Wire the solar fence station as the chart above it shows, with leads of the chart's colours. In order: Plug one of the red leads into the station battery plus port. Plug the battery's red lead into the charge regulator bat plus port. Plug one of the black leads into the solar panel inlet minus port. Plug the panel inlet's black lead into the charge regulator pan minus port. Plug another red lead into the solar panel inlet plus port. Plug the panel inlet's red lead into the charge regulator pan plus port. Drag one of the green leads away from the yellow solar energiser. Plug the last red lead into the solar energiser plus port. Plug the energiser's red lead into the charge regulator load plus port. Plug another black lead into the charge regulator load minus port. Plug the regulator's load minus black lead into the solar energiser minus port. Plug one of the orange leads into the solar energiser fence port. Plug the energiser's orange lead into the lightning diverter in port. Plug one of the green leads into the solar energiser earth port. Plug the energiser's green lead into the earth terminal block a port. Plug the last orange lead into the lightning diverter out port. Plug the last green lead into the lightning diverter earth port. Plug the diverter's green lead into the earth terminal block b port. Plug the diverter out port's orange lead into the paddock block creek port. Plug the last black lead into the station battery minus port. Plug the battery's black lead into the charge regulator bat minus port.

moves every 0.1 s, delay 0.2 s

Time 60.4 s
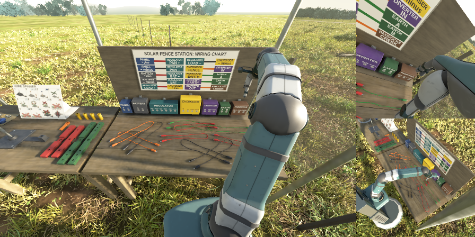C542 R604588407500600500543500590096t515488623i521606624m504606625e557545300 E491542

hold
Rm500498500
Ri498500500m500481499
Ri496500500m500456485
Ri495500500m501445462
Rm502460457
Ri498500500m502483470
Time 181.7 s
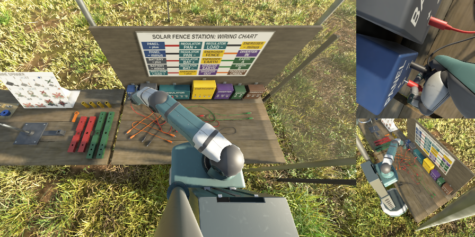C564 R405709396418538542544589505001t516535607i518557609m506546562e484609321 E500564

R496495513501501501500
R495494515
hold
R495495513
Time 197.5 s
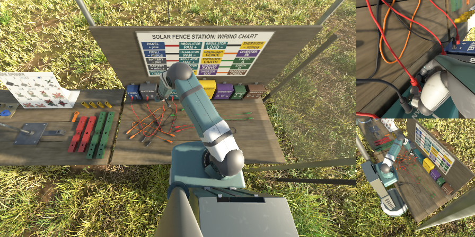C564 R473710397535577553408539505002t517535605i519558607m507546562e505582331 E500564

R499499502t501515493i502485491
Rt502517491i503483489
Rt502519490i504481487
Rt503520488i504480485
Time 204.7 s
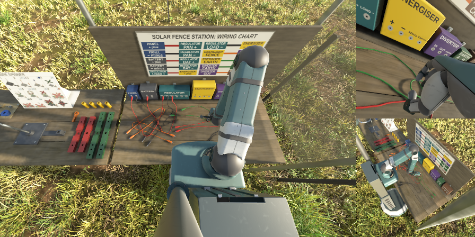C564 R563709354487599506542500591016t517525606i517568608m507543574e564570334 E500564

hold
hold
R492506504500497500500
R485515509500495500500
R481526512500494500500
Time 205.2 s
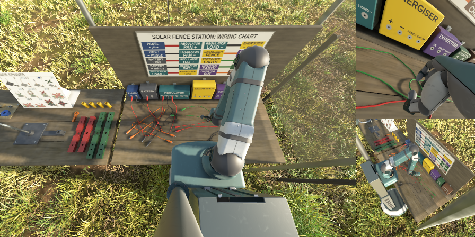C564 R564709354487599506543500590016t517525606i517568608m507543574e565570334 E500564

R482534511500494500500
R488532507500496500500
R494524503
R498515500
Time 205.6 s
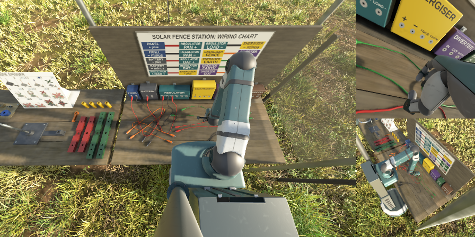C564 R558719358487599505535500594016t517525606i517568608m507543574e560580340 E500564

R500510500
R500505500
hold
hold
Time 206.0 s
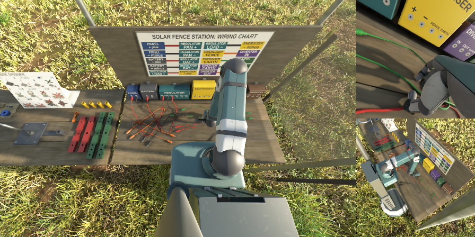C564 R556727358487599504534500594016t517525606i517568608m507543574e559588343 E500564

Rt501505500i501495500
hold
Ri501495500
Ri500495500
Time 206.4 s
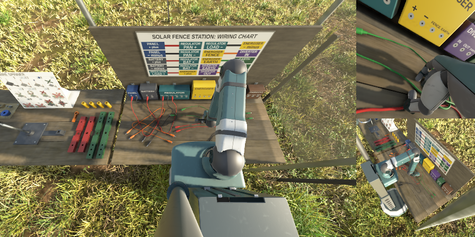C564 R556727358487599505534500594013t517527606i518566608m507543574e559589343 E500564

Rt500502500i500495500
Rt500502500i501495500
Rt500503500i501495500
Rt500504500i501495500
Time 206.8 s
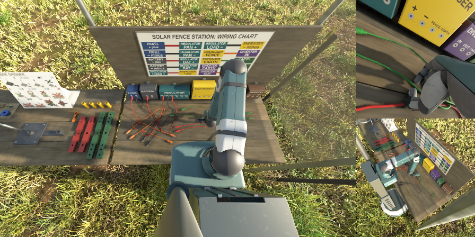C564 R556727358487599505534500594006t518530606i518560608m507543574e559589343 E500564

Rt500504500i500495500
Rt500504500i500495500
Rt500503500i501495499
Rt500503500i501495499
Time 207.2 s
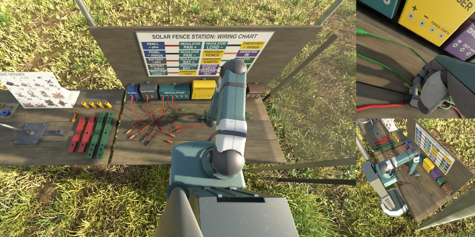C564 R556727358487599505534500594000t518535607i519554608m507543574e559589343 E500564

Rt500503500
Rt500505500
R500501500t500502499
Rt500505497i501494496m500500498
Rt500508495i501492494m500500497
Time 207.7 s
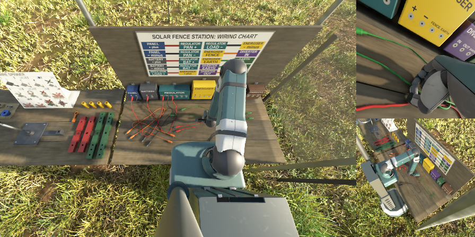C564 R556727358487599505534500594000t518537607i519551609m507543574e559588343 E500564

Rm500500497
Rm500500497
Rm500500497
Rm500500497
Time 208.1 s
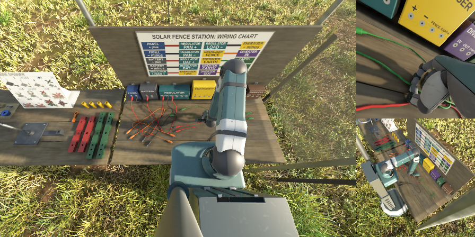C564 R556727358487599505534500594000t519537607i522550608m507543571e559589343 E500564

Rm500500497
Rm500500497
Rm500500497
Rm500500497
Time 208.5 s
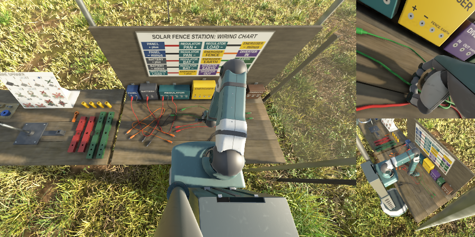C564 R556727358487599505534500594000t519537607i522550608m507543567e559589343 E500564

hold
Rm500501498
R500499500
R500495500m500501499
R500491500
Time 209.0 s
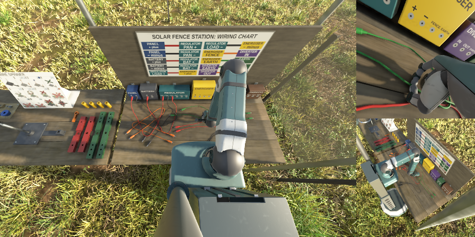C564 R556727358487599505534500594000t519537607i522550608m507544564e559589343 E500564

R500488500t499506497i498494496
R504489496500501500500t499504498i498496497
R511492490500504500500m500500501
R517496484500506500500m500500502
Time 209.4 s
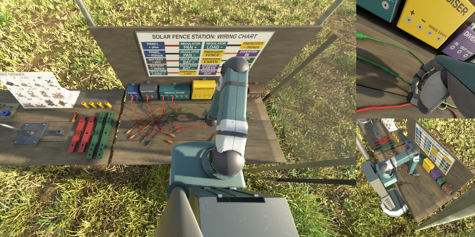C564 R556723358487599505534500594000t518537607i519550608m507545563e559585342 E500564

R521497483500507500500
R521497482500508500500
R522497481500508500500
R522498480500508500500
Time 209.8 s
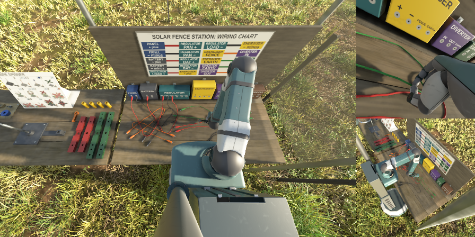C564 R563721352487599506542500591000t518537607i519551608m507545564e565584341 E500564

R522498481500508500500
R523498484500509500500
R525499489500509500500
R527500493500509500500
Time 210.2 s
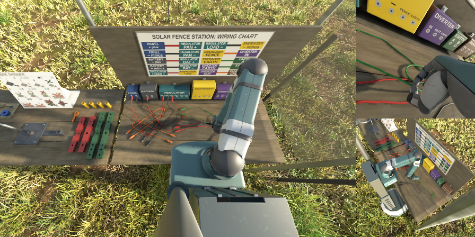C564 R572720344488599508553500585000t518537607i519551608m507545565e574584338 E500564

R528500497500508499500
R529500498499508499500m500500501
R529500499499508500500
R529500499500508500500
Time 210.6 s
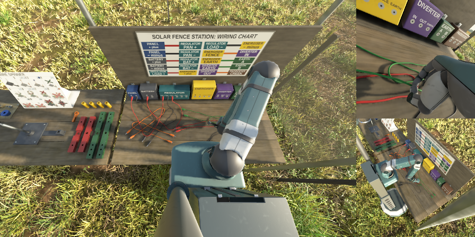C564 R583720342489599509563500578000t518537607i519551608m507545565e583584334 E500564

R529501499500508500500
R529501499500507500500
R529500499500507499500
R529500499500507499500
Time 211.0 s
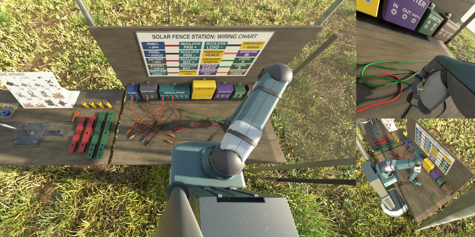C564 R594720342490599510571500570000t518537607i519551608m507545565e591582329 E500564

R529501499500507500500
R529501499500507500500
R529500498500506500500
R529500499500506499500
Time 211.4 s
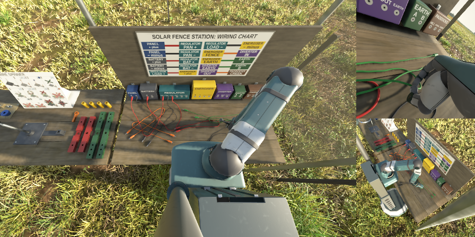C564 R606721342491599511578500563000t518537607i519551608m507545565e597581324 E500564

R529500499500505500500
R529501499500505500500
R529500499500505500500
R529500498500505500500
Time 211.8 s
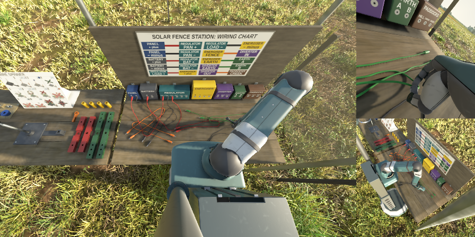C564 R618721341492599512583500556000t518537607i519551608m507545565e602581319 E500564

R529500498500505500500
R529501499500505500500
R529501499500505500500
R528500498500504500500
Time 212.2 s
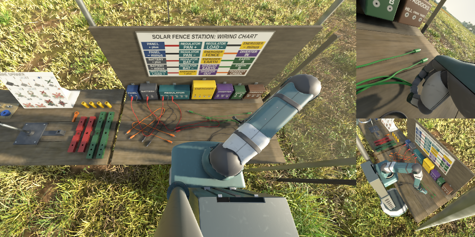C564 R630721341493599512587500550000t518537607i519551608m507545565e606581315 E500564

R528500498500504499500
R528500497500504499500
R527501495500504500500
R524501490500505500500
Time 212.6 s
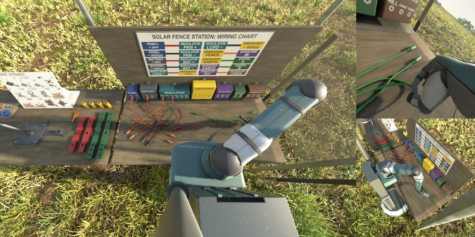C564 R641721341494599513590500544000t518537607i519551608m507545565e610582311 E500564

R521501483500506500500
R518501478500506500500
R518501477500506500500
R518501477500506499500
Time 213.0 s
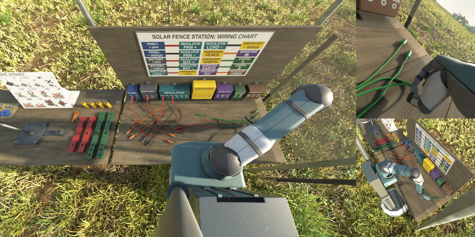C564 R651722336494599513593501537000t518537607i519551608m507545565e613584306 E500564

R518502477500506499500
R518502477500506500500
R518502477500507500500
R518501477500506500500
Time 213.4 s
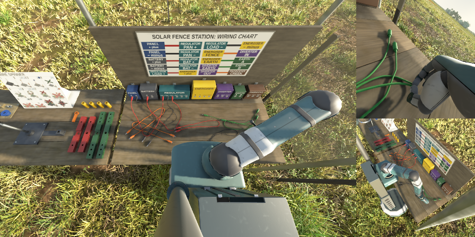C564 R658722327496599513596500529000t518537607i519551608m507545565e617584300 E500564

R518501477500506500500
R518501477500506500500
R518502477500506500500
R518501477500506500500
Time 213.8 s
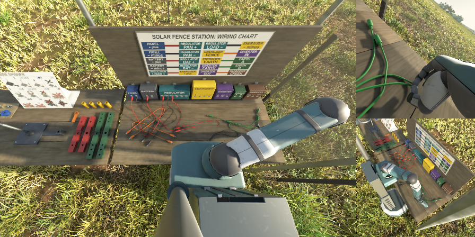C564 R665723317497599514598500520000t518537607i519551608m507545565e621585294 E500564

R518501477500506500500
R517501477500505500500
R518502477500505500500
R518502477500505500500
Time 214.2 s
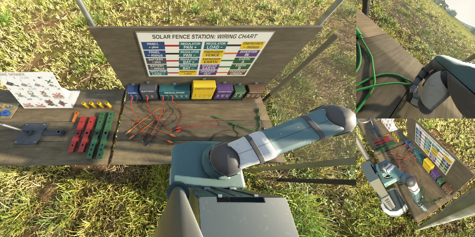C564 R672724308498599514599500511000t518537607i519551608m507545565e623587288 E500564

R518502476500505500500
R518501477500505499500
R518501477500505499500
R516501479500505500500
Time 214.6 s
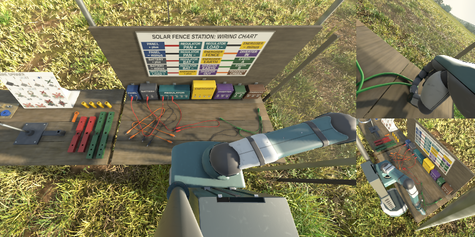C564 R680724299499599514600500504000t518537607i519551608m507545565e626588282 E500564

R513501482500504500500
R509500487500503500500
R504500494
hold
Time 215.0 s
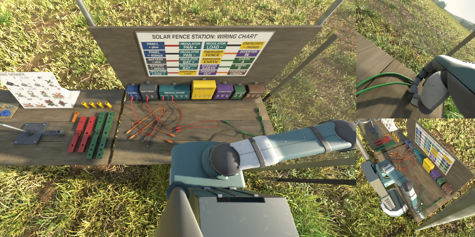C564 R686725291500599514600500498000t518537607i519551608m507545565e627590276 E500564

hold
hold
R500498500
R500496500
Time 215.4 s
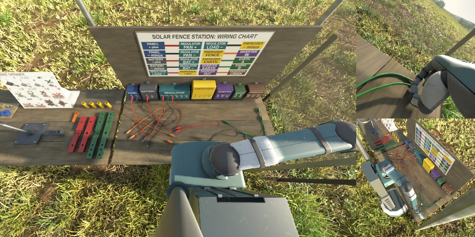C564 R686725290500599514600500497000t518537607i519551608m507545565e628591276 E500564

hold
hold
hold
R498500500t500502500i501498499
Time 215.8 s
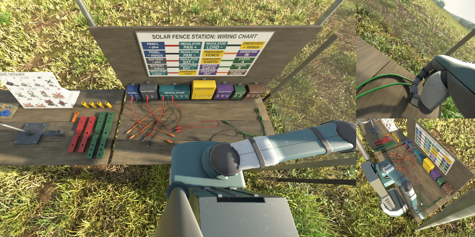C564 R687724290500599514600500497000t518537607i519551608m507545565e627590275 E500564

R496500500t498491506i498511505m500500502
R493500500t496480508i496527508m500499507
R492500500t497475507i496532507m500499508
R491500500500499500500
R492499500t500490501
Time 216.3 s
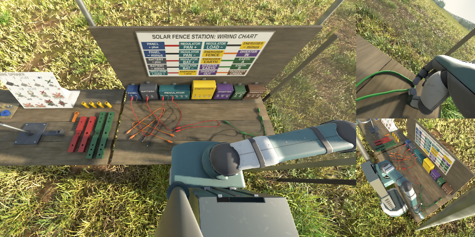C564 R685724290500599514600500497010t516528612i517562614m507544568e627589276 E500564

R491500500t500496500
R491499501
R493497501
R495495500
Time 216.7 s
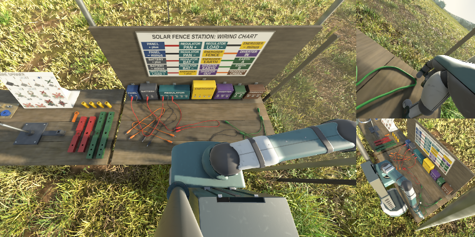C564 R681724290500599514600500498039t515510615i515584616m507543574e627588276 E500564

R497492500
R499488500
R500483500
R500479500
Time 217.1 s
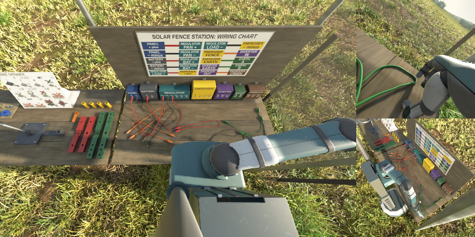C564 R679722290500599514600500498040t515509615i515584616m507543574e626586276 E500564

R500476500
R500475500
R499478500
R500483500
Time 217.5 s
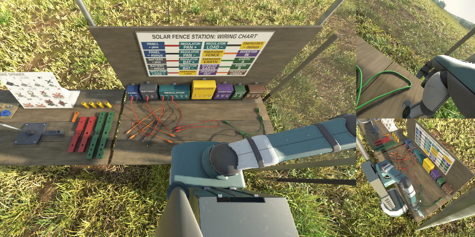C564 R679714290501599514600500498040t515509615i515584616m507544574e623578276 E500564

R500491500
hold
hold
R493497515499496500500t501504496i500495492
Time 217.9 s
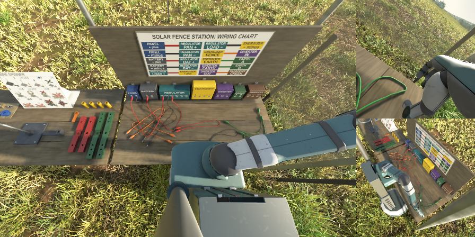C564 R679706290500599514600500498040t515509615i515584616m507544574e620572275 E500564

R486495531499491501500t502513491i501488491
R477494546498487501500i502488493
R470496554498484501500t501509495i501491498
R464497557498483501500t501503499
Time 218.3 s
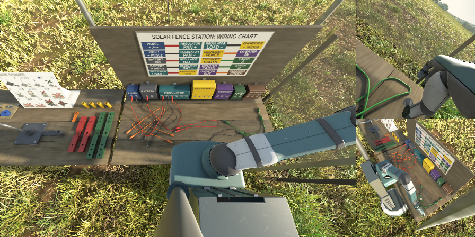C564 R676705296499599513600500504031t516515611i516578610m507544574e618571279 E500564

R460497557498482501500t500502499i500500499
R457497555498482501500t500503499i500499499m500500499
R454498553498482501500t500499500i500499500m500500501
R451499550498482501500t500500499i500496500m499500500
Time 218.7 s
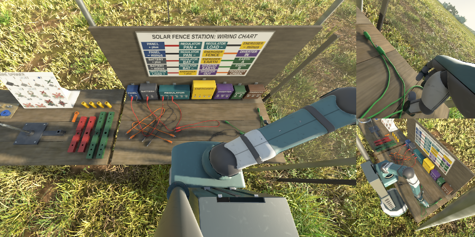C564 R663704318495600509596502527019t517523607i517570607m507544574e612568291 E500564

R448499548498482500500t500501501i500499501m499500501
R445499544498481500500t500503500i500499500m500500499
R442499541497481500500t501501500i500501500m500500501
R440499537497481501500
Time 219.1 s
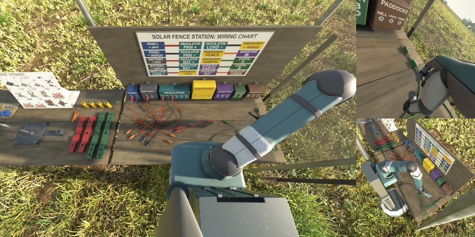C564 R643703338493600503586504551016t517524606i517567607m506543574e604565304 E500564

R438498534497481500500t500499500m500500501
R435499530498480500500
R434499526498480500500
R432500521497480500500
